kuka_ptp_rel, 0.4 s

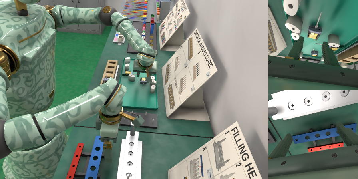R joints 97 64 -78 102 130 -120 79, 508 -355 100, 0 0 -100, 0 -100 0, 110. L joints 113 1 -120 59 -124 118 -76, 605 133 61, 0 53 -85, -100 0 0, 46. Torso joints 227. Base. Camera 581 -816 678, -2 80 -60, 100 6 5

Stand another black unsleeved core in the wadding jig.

L: PTP_REL {A1 -1.10, A2 0.41, A3 0.22, A4 0.23, A5 -0.15, A6 -1.24, A7 0.53}
